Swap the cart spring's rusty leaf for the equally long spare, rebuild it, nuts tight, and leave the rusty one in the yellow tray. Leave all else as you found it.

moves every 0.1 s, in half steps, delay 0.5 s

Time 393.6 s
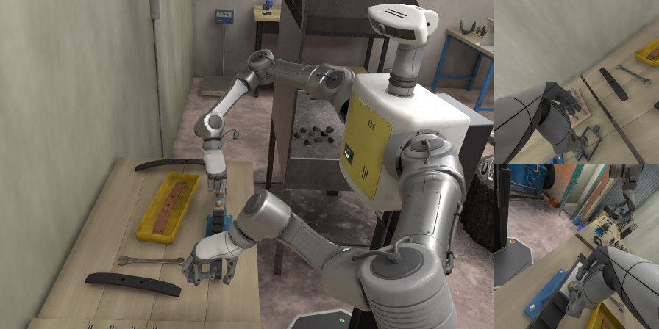C532 R486697527500600500518500402013t516530623i518572623m507546578r489544569e522615617 L488675413500600500600500502051t513483634i526416635m507416635r489456572e558600339

R501472498500496500500
R502468494500490500500
R502474489500476500500
R503484481500462500500
R503494476500448500500e449518455
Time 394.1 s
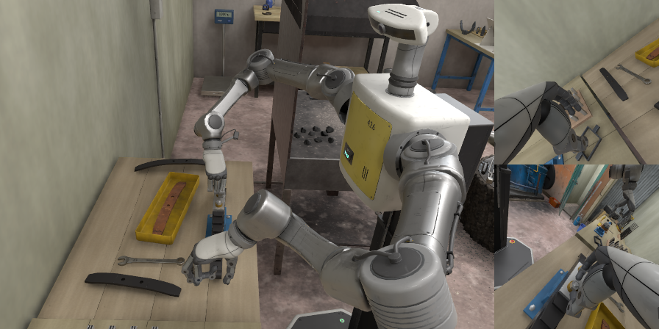C532 R486696527500600500518500402012t516531623i518571623m507547580r489544571e522615618 L488675413500600500600500502051t513483634i526416635m507416635r489456572e558600339

R501498472500436500500
R502500467501430498500
R503500466501426498500
R504500469502430501500
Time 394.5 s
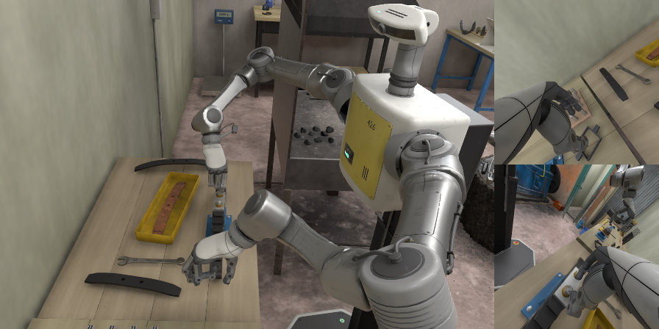C532 R486690526500600500527500404013t516531623i518572623m507547580r489544571e520613617 L488675413500600500600500502051t513483634i526416635m507416635r489456572e558600339

R504502471502436501500
R504506477503448500500
R503510484501462498500
R502518491500478500500
